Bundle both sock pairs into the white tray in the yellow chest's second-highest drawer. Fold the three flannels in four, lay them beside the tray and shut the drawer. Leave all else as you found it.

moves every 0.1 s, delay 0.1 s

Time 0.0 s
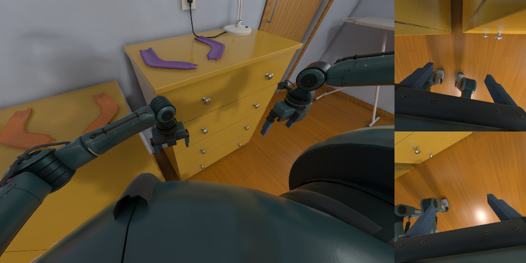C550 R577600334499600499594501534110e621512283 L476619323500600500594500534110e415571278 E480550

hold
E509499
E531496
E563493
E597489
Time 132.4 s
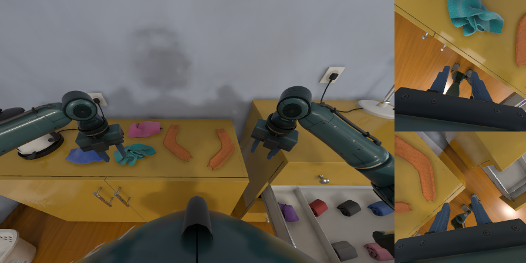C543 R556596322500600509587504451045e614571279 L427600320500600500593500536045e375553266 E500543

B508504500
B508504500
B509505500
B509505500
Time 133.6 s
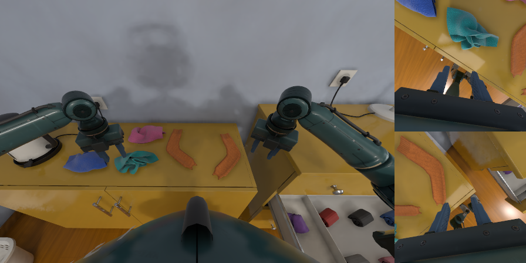C543 R556596322500600509587504451045e614571280 L427600320500600500593500536045e375553267 E500543

B509504500
B508505500
B508504500
B507504500
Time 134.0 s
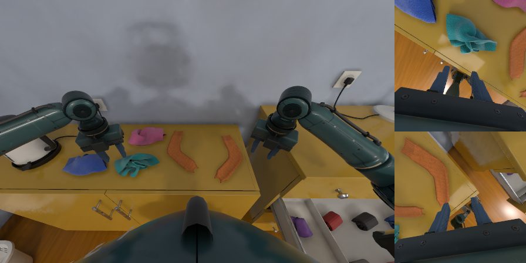C543 R556596322500600509587504451045e614571279 L427600320500600500593500536045e375553266 E500543

B506503500
B505503500
B505502500
B504502500
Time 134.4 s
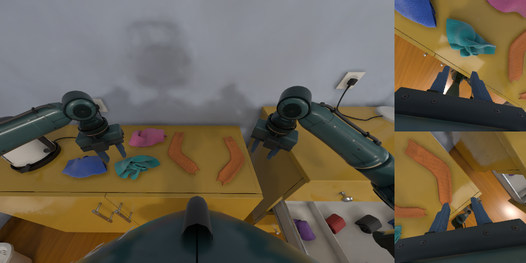C543 R556596322500600509587504451045e614571279 L427600320500600500593500536045e375553266 E500543

B503501500
hold
hold
hold
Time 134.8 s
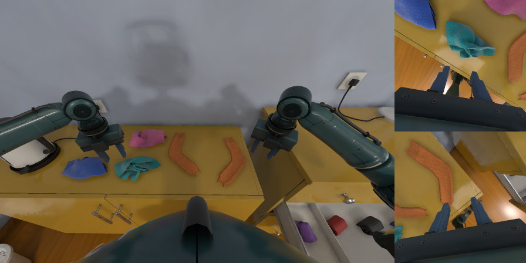C543 R556596322500600509587504451045e614571279 L427600320500600500593500536045e375553266 E500543

B501501500
B502501500
B503501500
B503502500
B503502500
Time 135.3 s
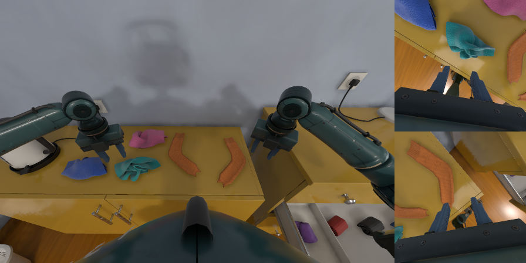C543 R556596322500600509587504451045e614571279 L427600320500600500593500536045e375553266 E500543

B503502500
B504502500
B505502500
B505502500
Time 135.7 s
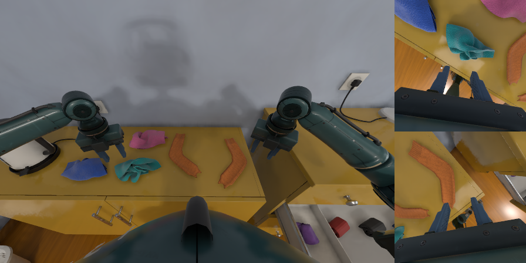C543 R556596322500600509587504451045e614571280 L427600320500600500593500536045e375553267 E500543

B505502500
B504503500
B504503500
B504502500
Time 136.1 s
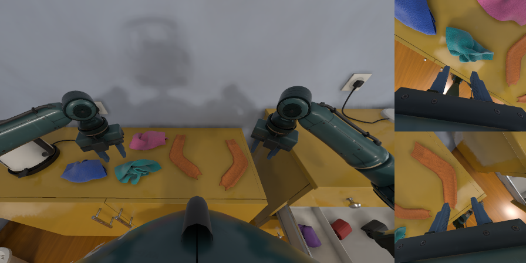C543 R556596322500600509587504451045e614571279 L427600320500600500593500536045e375553266 E500543

B499500500
B494497500
B490494500
hold
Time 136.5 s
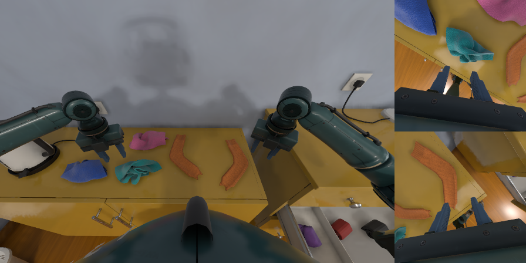C543 R556596322500600509587504451045e614571278 L428601320500600499593500536045e376553265 E500543

hold
hold
hold
hold
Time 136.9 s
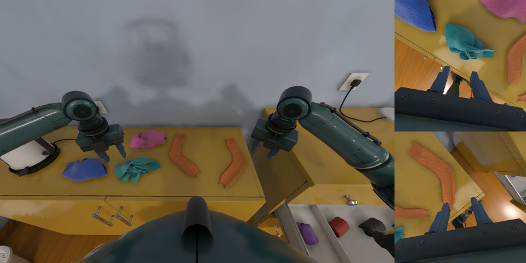C543 R556596322500600509587504451045e614571279 L428601320500600500593500536045e375553266 E500543

hold
hold
hold
hold
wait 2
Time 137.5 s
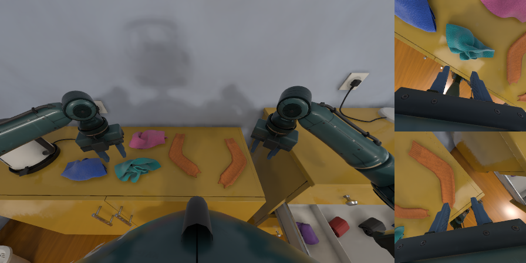C543 R556596322500600509587504451045e614571279 L427600320500600500593500536045e375553266 E500543

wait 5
B497499500
B495498500
B495497500
B500500500
R504499497500498500500e506495496 L512502501500497500500
